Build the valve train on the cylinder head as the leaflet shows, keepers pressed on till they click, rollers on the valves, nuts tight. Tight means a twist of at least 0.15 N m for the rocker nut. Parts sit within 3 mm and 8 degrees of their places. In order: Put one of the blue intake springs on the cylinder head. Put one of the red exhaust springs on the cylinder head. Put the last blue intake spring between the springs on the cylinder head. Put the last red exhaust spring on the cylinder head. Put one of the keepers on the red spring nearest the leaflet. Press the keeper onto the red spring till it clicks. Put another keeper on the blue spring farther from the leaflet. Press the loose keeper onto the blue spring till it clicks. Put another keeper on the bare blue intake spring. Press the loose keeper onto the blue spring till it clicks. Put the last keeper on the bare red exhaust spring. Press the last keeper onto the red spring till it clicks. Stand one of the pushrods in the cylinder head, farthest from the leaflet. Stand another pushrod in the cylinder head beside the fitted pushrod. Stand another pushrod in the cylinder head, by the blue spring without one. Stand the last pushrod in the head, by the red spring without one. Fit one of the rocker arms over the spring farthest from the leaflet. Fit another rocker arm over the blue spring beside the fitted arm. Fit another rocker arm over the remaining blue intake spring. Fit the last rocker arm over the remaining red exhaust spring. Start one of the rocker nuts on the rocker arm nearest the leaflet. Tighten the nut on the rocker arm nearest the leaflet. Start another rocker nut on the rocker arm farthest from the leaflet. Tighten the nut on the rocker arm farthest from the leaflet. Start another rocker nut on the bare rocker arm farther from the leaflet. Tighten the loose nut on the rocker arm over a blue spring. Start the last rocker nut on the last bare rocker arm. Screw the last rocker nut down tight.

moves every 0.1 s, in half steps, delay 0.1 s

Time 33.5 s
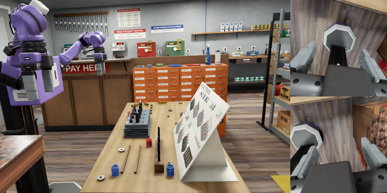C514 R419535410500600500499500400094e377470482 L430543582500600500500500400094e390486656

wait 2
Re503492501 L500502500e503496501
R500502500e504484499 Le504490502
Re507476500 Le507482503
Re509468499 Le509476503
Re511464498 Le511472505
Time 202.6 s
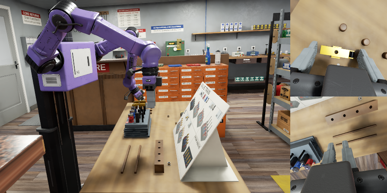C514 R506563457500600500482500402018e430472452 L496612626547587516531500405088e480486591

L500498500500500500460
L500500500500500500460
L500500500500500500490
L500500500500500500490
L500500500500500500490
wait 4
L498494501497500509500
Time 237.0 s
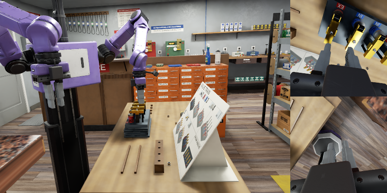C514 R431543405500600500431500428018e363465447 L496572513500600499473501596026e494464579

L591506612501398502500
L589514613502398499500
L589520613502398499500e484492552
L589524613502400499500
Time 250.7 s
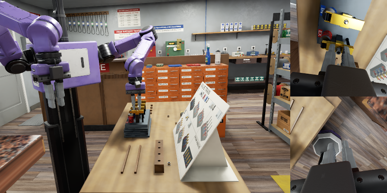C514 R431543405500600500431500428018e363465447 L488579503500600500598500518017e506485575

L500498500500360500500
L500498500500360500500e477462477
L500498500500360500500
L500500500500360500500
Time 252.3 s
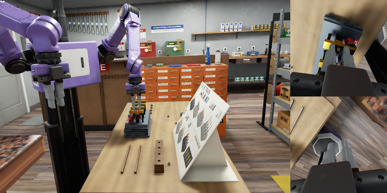C514 R431543405500600500431500428018e363465447 L487579503500600500404500473017e478457553

L500500500500362500500
L500498500500360500500
L500500500500360500500e448492466
L500500500500368500500
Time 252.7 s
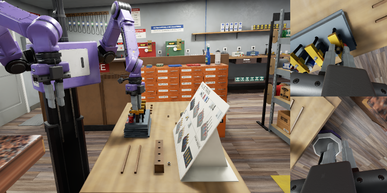C514 R431543405500600500431500428018e363465447 L487579503500600500453500412017e468455546

L500500500500406500500
L500500500500450500500
hold
L501500502500498500483
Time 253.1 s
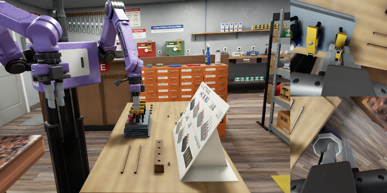C514 R431543405500600500431500428018e363465447 L487579503500600500502500400017e464455544

hold
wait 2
L500500500500500500500
hold
hold
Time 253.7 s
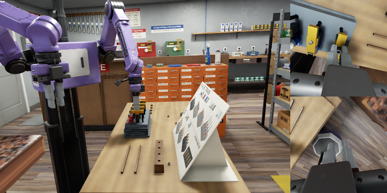C514 R431543405500600500431500428018e363465447 L487579503500600500502500400009e464455544

L500500500500544500500
L500500500500590500500
L500500500500626500500
L500500500500636500500
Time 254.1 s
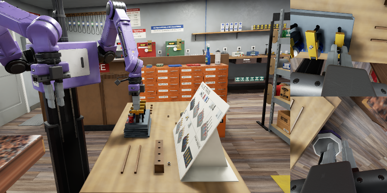C514 R431543405500600500431500428018e363465447 L487579503500600500464500407009e468455546

L500500500500638500500e563514542
L500500500500638500500
L500500500501640502500
L499500498501640502500
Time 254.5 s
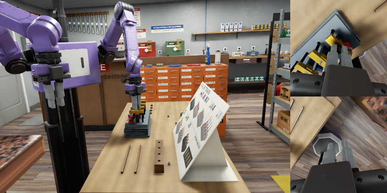C514 R431543405500600500431500428018e363465447 L488579503501600500408501461009e478457553

L499500498501640502500
L499500498498638501500
L499500498498638501500
L499500498498638501500e562544545
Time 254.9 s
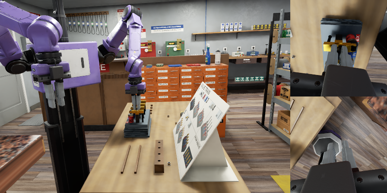C514 R432543405500600500431500428018e363465447 L488579503500600500408500539009e488462560

L499500498500640500500
L497500499501640502500
L497500499501640502500
L497500499499638503500e546552536
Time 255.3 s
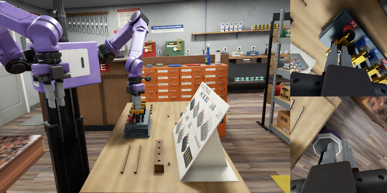C514 R432543405500600500431500428018e363465447 L488579503501600500465500594009e496470566

L497500499498638501500
L497500499498638501500
L497500499498640501500e532550529
L497500499501640502500
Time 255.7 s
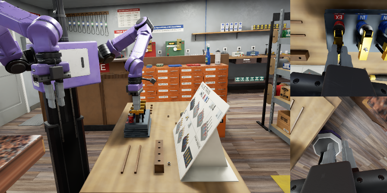C514 R432543405500600500431500428018e363465447 L488579503501600500543500590009e503478571

L498500501501640502500
L498500501501640502500e522544521
L498500501500640500500
L498500501500638500500
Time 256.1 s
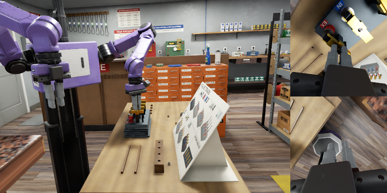C514 R431543405500600500431500428018e363465447 L488579503500600500595500531009e506485574

L498500501498638501500e516540516
L498500501501632502500
L498500501501596502500
hold
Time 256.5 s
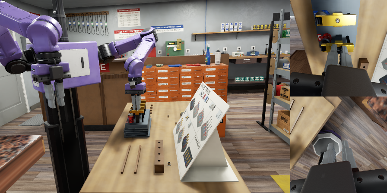C514 R432543405500600500431500428018e363465447 L488579503500600500591500459009e508490576

L499500503500518500500
hold
hold
hold
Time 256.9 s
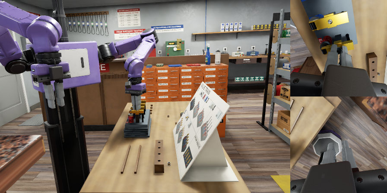C514 R431543405500600500431500428018e363465447 L488579503500600500588500452009e509491577

L499500503500500500510
L499500503500500500508
hold
L500500500
L499500498500474500500
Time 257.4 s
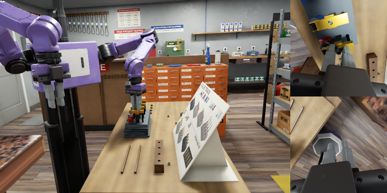C514 R431543405500600500431500428018e363465447 L488580503500600500587500452017e509491577

L499500498500432500500
L500500500500392500500e492478491
L500498500500370500500
L500500500500362500500
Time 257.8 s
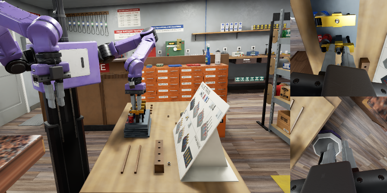C514 R431543405500600500431500428018e363465447 L487580503500600500599500489017e507488576

L500498500500360500500e484464484
L500500500500360500500
L500498500500360500500
L500500500500362500500e477458480
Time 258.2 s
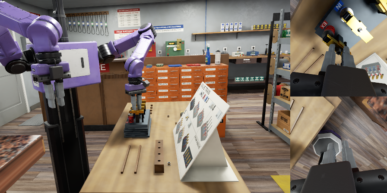C514 R431543405500600500431500428018e363465447 L487580503500600500583500556017e505483574

L500498500500360500500
L500500500500360500500
L500498500500360500500e466454472
L500500500500360500500
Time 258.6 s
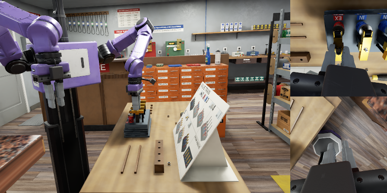C514 R431543405500600500431500428018e363465447 L487580503500600500507500600017e500474569

L500500500500362500500
L500500500502362499500e456456464
L500498500500360500500
L500498500500360500500
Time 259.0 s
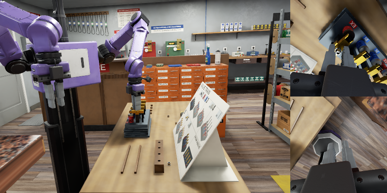C514 R431543405500600500431500428018e363465447 L487580503500600500434500575017e493466563

L500498500500360500500
L501500502500362500500
L500500500500360500500
L500500500500360500500e444474461
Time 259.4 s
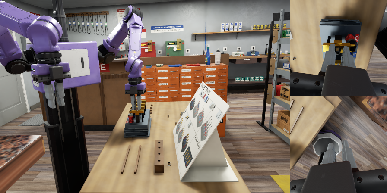C514 R431543405500600500431500428018e363465447 L487580503500600500400500504017e482459556

L500500500500360500500
L500498500500362500500
L503500501500362500500
L502498499500362500500
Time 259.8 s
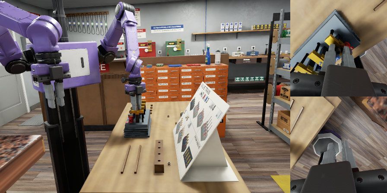C514 R431543405500600500431500428018e363465447 L487580503500600500428500430017e473456549

L500500500500362500500
L500500500500386500500
L500500500500428500500
hold
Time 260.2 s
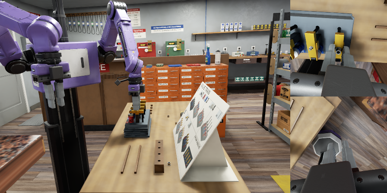C514 R431543405500600500431500428018e363465447 L487580503500600501488501401017e466455545

hold
L501500502498498501483
hold
hold
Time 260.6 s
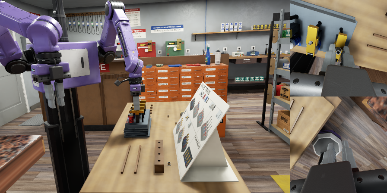C514 R431543405500600500431500428018e363465447 L488580503500600500503500400009e464455544

hold
hold
hold
L500500500500546500500
L500500500500590500500
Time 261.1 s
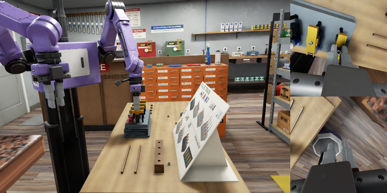C514 R431543405500600500431500428018e363465447 L488580503500600500498500400009e465455544

L500500500500626500500e552506534
L500500500500636500500
L500500500500640500500
L500500500500640500500
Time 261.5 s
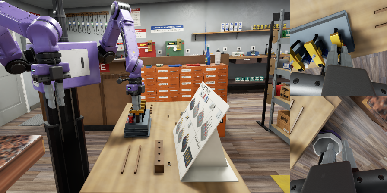C514 R431543405500600500431500428018e363465447 L488580503500600500431500428009e473456550

L500500500500640500500e566522544
L500500500500638500500
L500500500499638503500
L500500500499638503500
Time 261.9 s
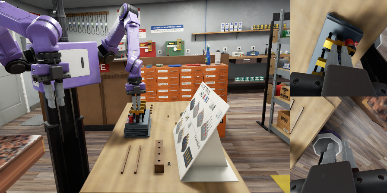C514 R431543405500600500431500428018e363465447 L488580503501600500400501490009e481459555

L498500501501638502500
L498500501500640500500
L498500501500640500500e555546542
L498500501498640501500
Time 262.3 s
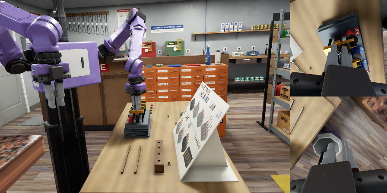C514 R432543405500600500431500428018e363465447 L488580503500600500431500572009e493466563

L498500501498638501500
L498500501498638501500
L498500501500638500500e539550532
L498500501500640500500
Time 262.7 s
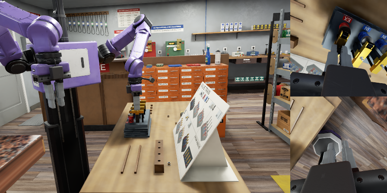C514 R432543405500600500431500428018e363465447 L488580503500600500504500600009e500474569

L498500501501640502500
L498500501501640502500
L498500501500640500500e523548520
L498500501500640500500
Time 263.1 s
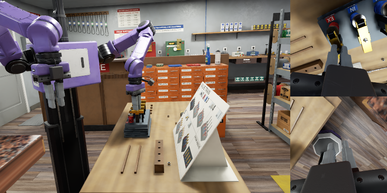C514 R432543405500600500431500428018e363465447 L488580503500600500575500566009e505482573

L498500501500638500500
L498500501501638502500
L498500501501640502500e516538516
L498500501501632502500
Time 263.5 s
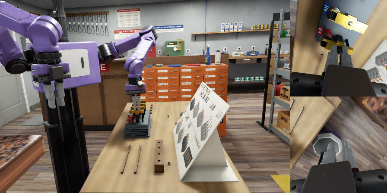C514 R432543405500600500431500428018e363465447 L488580503501600500600499492009e508488576

L498500501498596501500
hold
hold
L498500501500504500500
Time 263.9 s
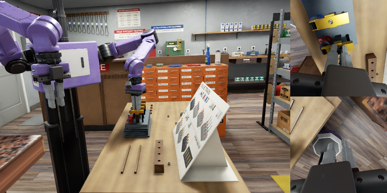C514 R431543405500600500431500428018e363465447 L488580503500600500588500452009e509492577

hold
hold
L498500501501500502510
L498500501501500502508
L500500500
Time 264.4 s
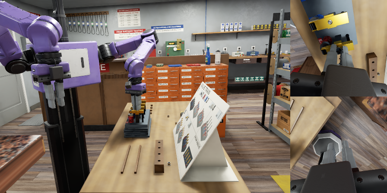C514 R431543405500600500431500428018e363465447 L487580503500600500588500452018e509492577

hold
L502500499500476500500
L500500500500432500500
L500498500500392500500e492476491
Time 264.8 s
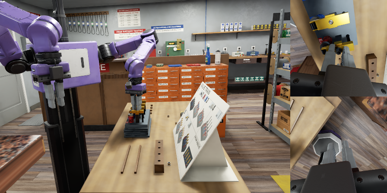C514 R432543405500600500431500428018e363465447 L488580503499600500593500463017e509491577

L498498501502370499500
L500498500502362499500
L500500500502362499500e484464484
L500500500500360500500
